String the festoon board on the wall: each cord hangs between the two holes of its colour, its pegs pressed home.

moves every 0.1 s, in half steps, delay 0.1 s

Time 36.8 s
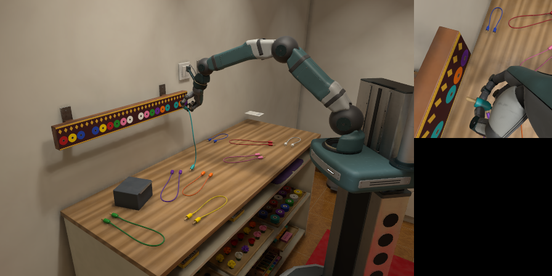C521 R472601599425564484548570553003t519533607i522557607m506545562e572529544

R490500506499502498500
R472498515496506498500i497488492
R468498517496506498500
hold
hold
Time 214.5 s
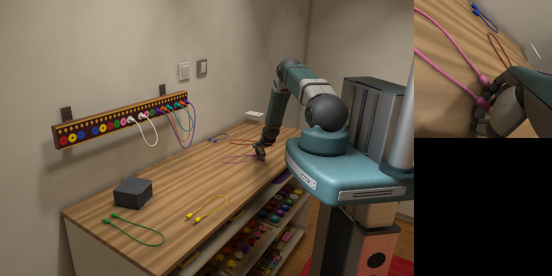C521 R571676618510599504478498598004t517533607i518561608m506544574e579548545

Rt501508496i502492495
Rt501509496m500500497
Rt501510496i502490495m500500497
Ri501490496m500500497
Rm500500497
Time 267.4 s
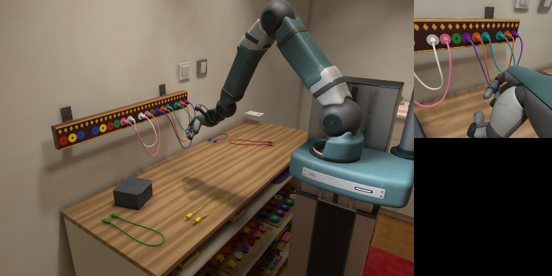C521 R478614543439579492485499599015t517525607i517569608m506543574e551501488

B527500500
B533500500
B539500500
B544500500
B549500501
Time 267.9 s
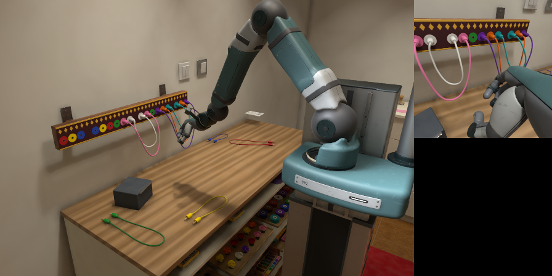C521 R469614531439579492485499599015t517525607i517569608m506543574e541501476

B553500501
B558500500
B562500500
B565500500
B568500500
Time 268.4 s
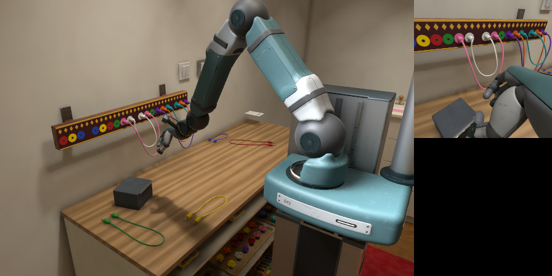C521 R449614505439579492485499599015t517525607i517569608m506543574e519501447

B570500500
B573500500
B573500500
B574500500
B574500501
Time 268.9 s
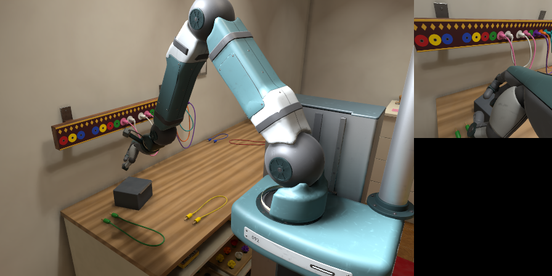C521 R427614476439579492486498599015t517525607i517569608m506543574e501501422

B574500501
B573500500
B571500500
R510502511 B569500500
B566500500
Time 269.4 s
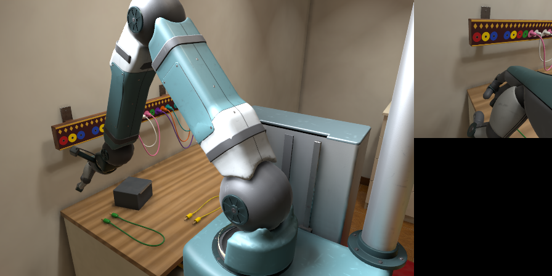C521 R403614444439579492485498599015t517525607i517569608m506543574e477501391

B563500500
B560500500
B556500500
B551500500
B547500500
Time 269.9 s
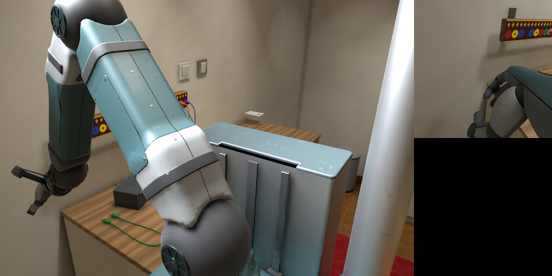C521 R384615419439579492485499599015t517525607i517569608m506543574e457501364

B542500501
B536500501
B529500500
B523500500
B517500500
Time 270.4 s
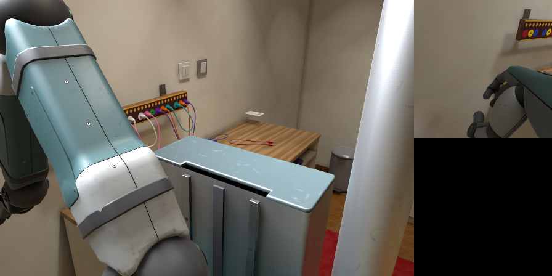C521 R371615402439579492485498599016t517525607i517569608m506543574e444501347

B511500500
hold
B501500493
B500500481
R501500502 B500500465
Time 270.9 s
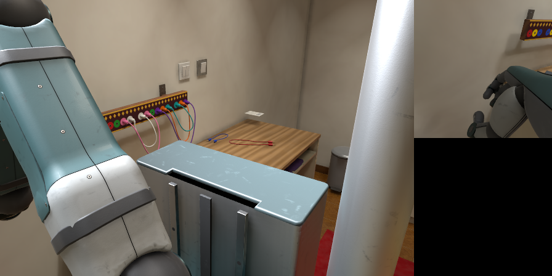C521 R368615398439579492485498599016t517525607i517569608m506543574e441501343

B500500452
B500500440
B500500433
R501500502 B500500428
B500500426
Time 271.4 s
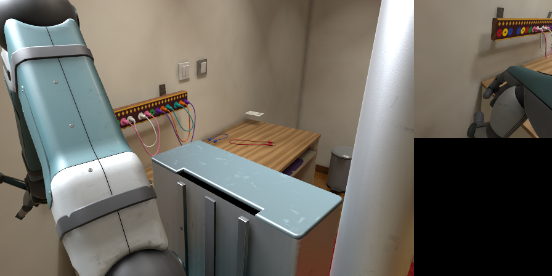C521 R385615419438579504504498600015t517525607i517569608m506543574e447501352

R500500500500500500500 B500500427
B500500432
B500500440
B500500450
B500500462
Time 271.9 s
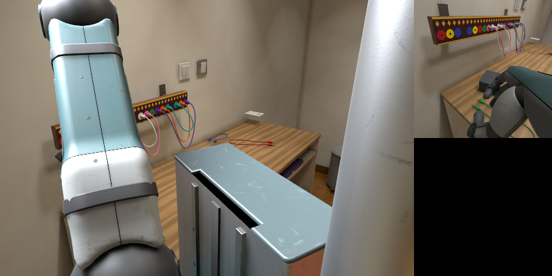C521 R415615443442579519529498596015t517525607i517569608m506543574e457501362

B500500477
R498498499 B500500491
hold
hold
hold
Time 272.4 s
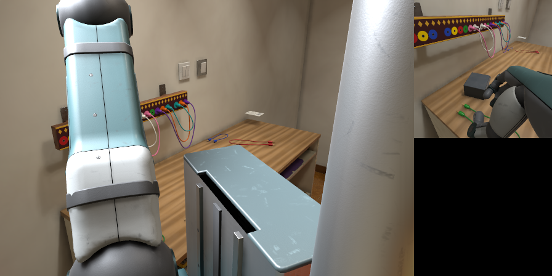C521 R425614448443579524537498593016t517525607i517569608m506543574e460501364

R499504502
R493526507500498500500
R483554517
R470582535500496500500
R460602550503496500500
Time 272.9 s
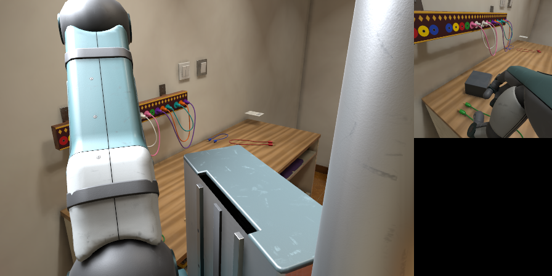C521 R423620450443579523536498593016t517525607i517569607m506543574e458505368

R455614551503494500500
R451620549503494500500
R459614559
R474604572
R498590584500506500500
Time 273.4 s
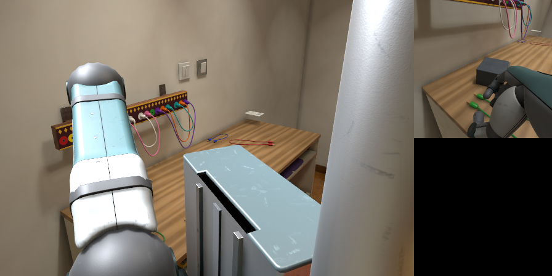C521 R411649464442579521531497595016t517525607i517569607m506543574e449533386

R518576583497508500500
R520562558499508502500
R514552529
R509530511
R505510503
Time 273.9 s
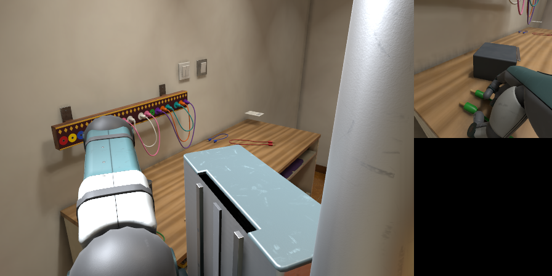C521 R412669480443579523535499594016t517525607i517569607m506543574e450558393

R503500502500500500500
hold
hold
hold
hold
R500496500
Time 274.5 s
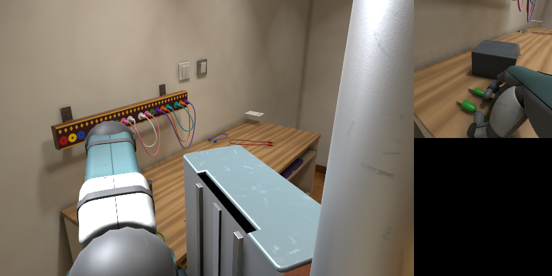C521 R412671481443579523536499593016t517525607i517569607m506543574e450560393

R502496501
hold
hold
hold
R498518496t500503499i500498499
R495536497t501511496i501490496m500500498
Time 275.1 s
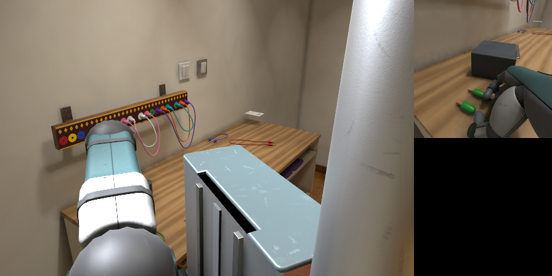C521 R413670481443579523536499593016t517525607i517569607m506543574e450559393

R485532504500498500500t501505499i501496499m500500499
R474514513500496500500t502511496i502490496m500500498
R471502517t500499501i500499501m500500501
R476500513500496500500t500495502i499504503m500500502
R485500507t499493503i498506504
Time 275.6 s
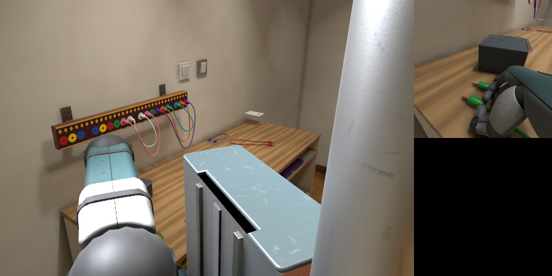C521 R408676483442579522534499594002t518535604i519560605m506543572e449567393

Ri499504502
Rt500498500i500501500
hold
R500500500t500505500i501494500
R495500504i500495500
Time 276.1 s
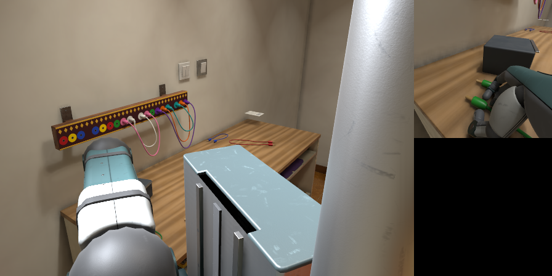C521 R406676484442579521533499594011t518528606i518565608m506543574e448568392

R488502506i500495500
Ri500494500
Rt500499499i500497499m500500499
Rt501505497i502493496m500500497
R498500499t501508496i502491495
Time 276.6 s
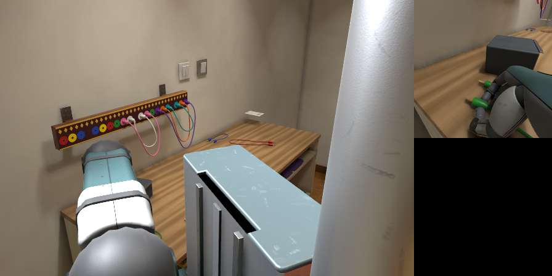C521 R404676485442579521533499595005t517531607i518559609m506543574e447570392

Rt501505498i501495498m500500497
Rm500500497
Ri500494498m500500497
R502500501t500504498i501494497m500500497
Ri501494497
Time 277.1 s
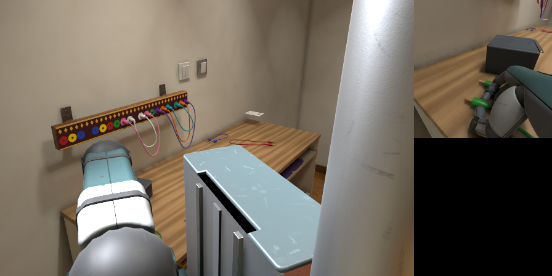C521 R404676484442579521532499595003t518533606i518559608m506543569e447570392

Rt500501499i501498498m500499500
Rt499496500i499504499m500500504
Rt499493500i499509499m500500506
Rt499492501i499509500m500501505
Ri499506500m500500502
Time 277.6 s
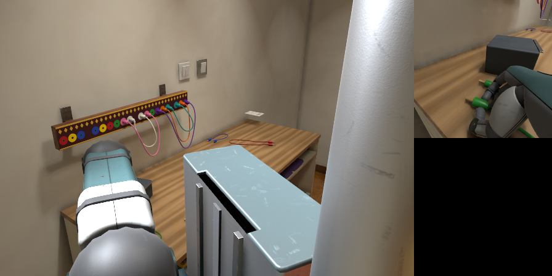C521 R404676485442579521533499595008t518530606i518563608m506543571e447570392

Rt500498500m500500501
R500500500
hold
hold
R497498501
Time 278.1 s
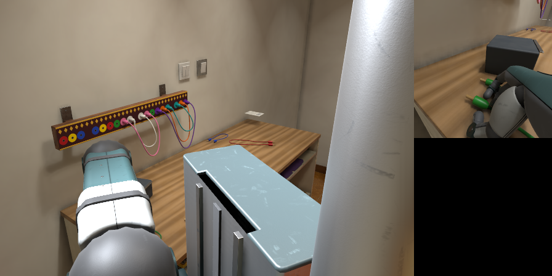C521 R404676485442579521533499595016t517525606i517569608m506543574e448570392

R497496501
R500494500
R501494498
hold
R500500500
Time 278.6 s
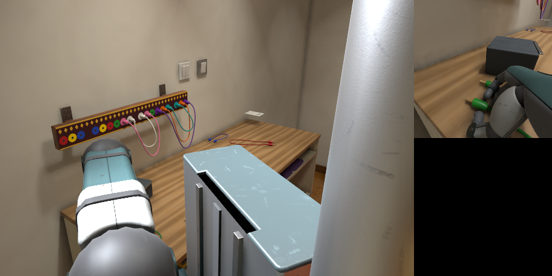C521 R404675485442579521533499595016t517525606i517569608m506543574e447569392

hold
hold
R500476497
R495454489500498500500i500499500
R485446465501494498500
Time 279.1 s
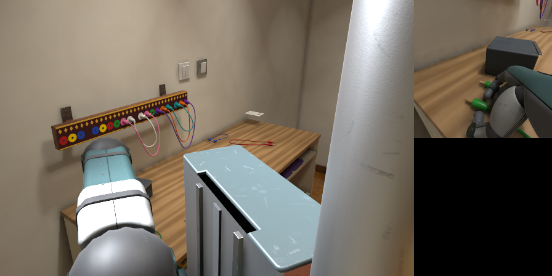C521 R404673484442579521533499595016t517525606i517569608m506543574e447567392

R482450446502492497500
R511448459499494494500
R549446483495500489500
R557448491494502491500
R541454490496502495500
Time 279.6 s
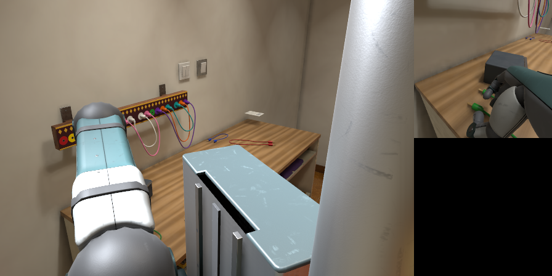C521 R407659476445581519529497596016t517525606i517568608m506543574e448547390

R518472491
hold
hold
hold
R502500501
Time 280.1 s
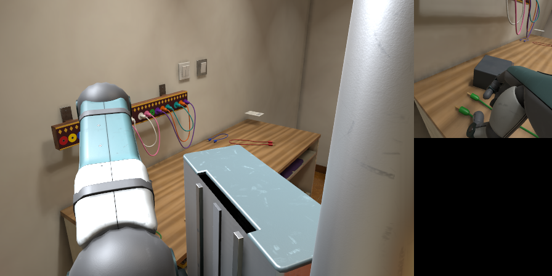C521 R413653474447583518530498595016t517525606i517568608m506543574e451540389

hold
hold
hold
R500502500500500500500
hold
hold
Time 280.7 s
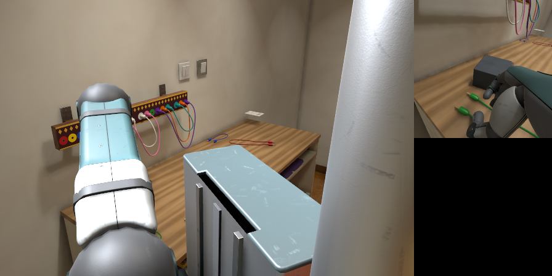C521 R413653475447583518530498595016t517525606i517568608m506543574e451540389

hold
R500494500
R500482500e500482500
R500466500e500464500
R500452500e500452500
R501448498e501450498
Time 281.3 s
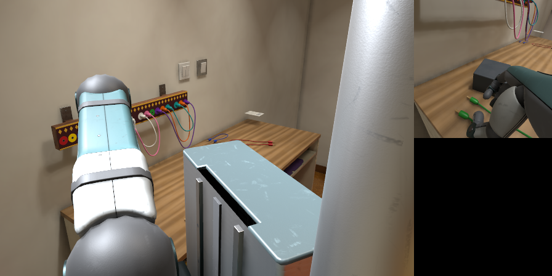C521 R413648475447583518530498595016t517525606i517568608m506543574e451536389

R500450500e501452498
R500458500e500460500
R500472500e499472502
Re499486502
hold
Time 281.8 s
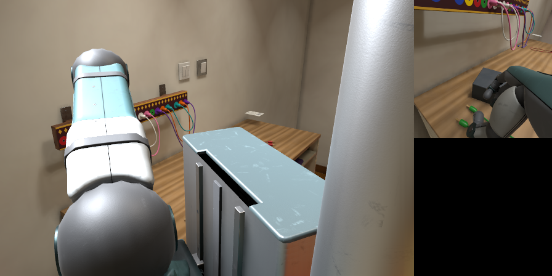C521 R413637475447583518530498595016t517525606i517568608m506543574e451524389

hold
R500500500
hold
R498508499
R492528497
R483550496500500503500
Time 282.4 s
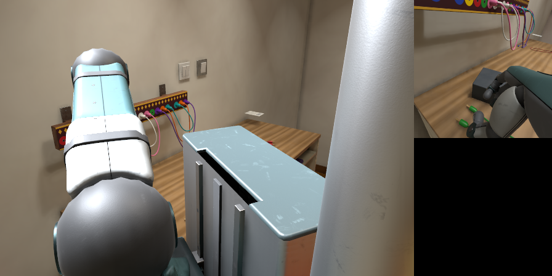C521 R413638475447583518530498595016t517525606i517568608m506543574e451525389

R473572496504500505500
R470582498504500508500
R474582506504500508500
R488574521503504507500
R510562538501506506500
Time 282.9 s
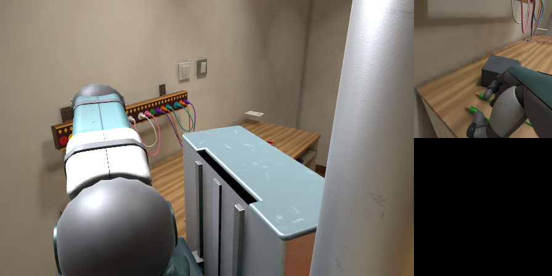C521 R407657475443580520530498595016t517525606i517568608m506543574e447543392

R522550545499508502500
R518542530
R509534511
R504518501
hold
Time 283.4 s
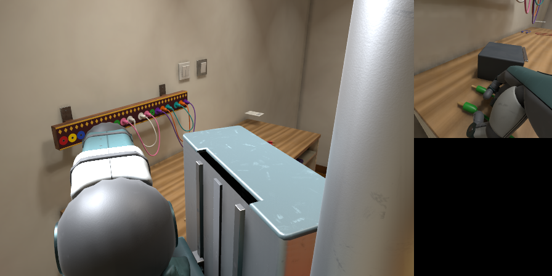C521 R409670482443579522534499594016t517525606i517568608m506543574e449561392

R502498501
hold
R503504499499500497500t500501500i500499500
R508512498497496491500t500509498i501492497m500500499
R507520500496492488500t500503499i501497499m500501500
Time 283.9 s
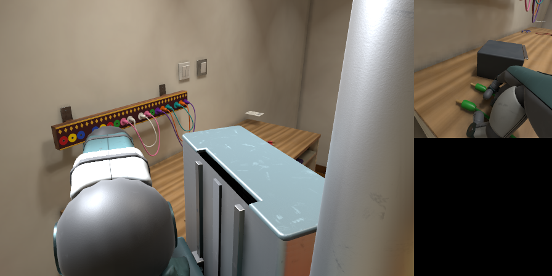C521 R410672482444580521534499594015t517526606i517567607m506543574e449562392

R494524505499494492500t501511496i502490496m500500498
R480522511499496497500t500498501i500500501m500500501
R475512512500496500500t500497502i499503502
R475502512
R477498508500498500500
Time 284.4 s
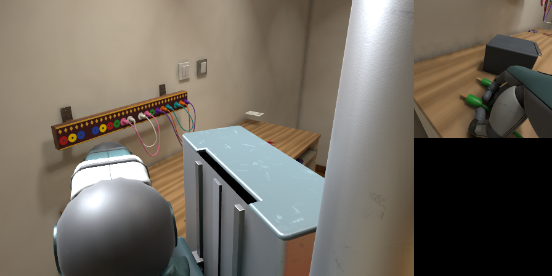C521 R406676484447583517529499596009t518530606i518563607m506543574e449570390

R483498507500498500500
R491500503
hold
hold
hold
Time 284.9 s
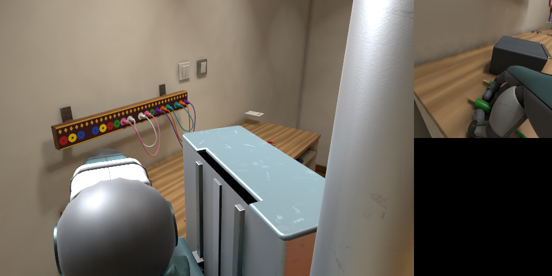C521 R403676485446583516527499596011t518528606i517565608m506543574e448573389

hold
R498500499
R497500501
R499500502
hold
hold
